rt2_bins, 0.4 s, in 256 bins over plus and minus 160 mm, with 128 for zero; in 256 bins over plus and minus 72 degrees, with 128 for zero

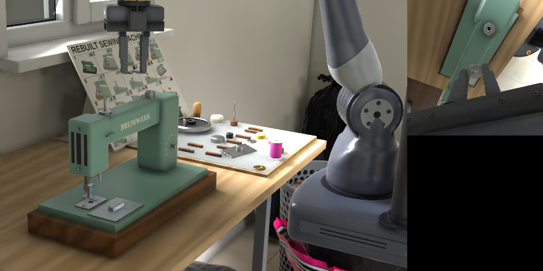R 480 231 299, -1 1 -100, -72 -69 0, 26. Base. Camera -222 1313 558, 43 -85 -29, -89 -46 4

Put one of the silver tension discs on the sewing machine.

0 131 188 116 127 127 130 255 128 128 128
